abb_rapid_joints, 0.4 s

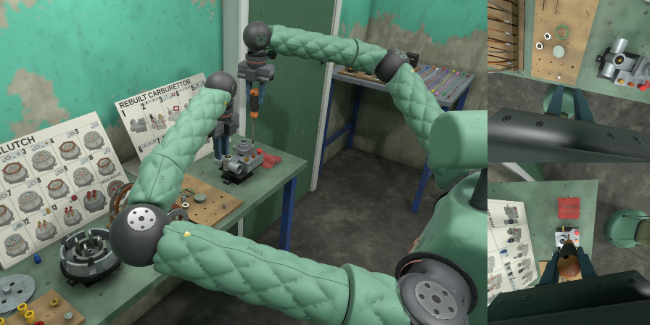R joints 119 39 -95 93 112 -102 -47, 778 -181 1118, 0 -1 -100, -98 -20 0, 31. L joints 104 32 -82 101 -75 103 -109, 733 44 1027, 0 0 -100, 0 -100 0, 21. Torso joints 450. Base. Camera 49 835 1626, 52 -68 -52, -79 -61 2
T_ROB_R: MoveAbsJ [119.1,39.2,-94.8,92.6,112.3,-102.5,-46.8], vmax, fine, tool0;
T_ROB_R: g_MoveTo 31.1;
T_ROB_L: MoveAbsJ [104.1,31.6,-81.7,100.7,-75.4,102.5,-108.6], vmax, fine, tool0;
T_ROB_L: g_MoveTo 20.8;
Set_torso [450.1];
Set_base [0.0,0.0,0.0];

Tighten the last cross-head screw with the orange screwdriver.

T_ROB_R: MoveAbsJ [114.9,39.2,-89.0,92.2,109.5,-105.2,-98.4], vmax, fine, tool0;
T_ROB_R: g_MoveTo 0.0;
T_ROB_L: MoveAbsJ [104.1,31.6,-81.7,100.8,-75.4,102.5,-108.6], vmax, fine, tool0;
Set_torso [451.1];
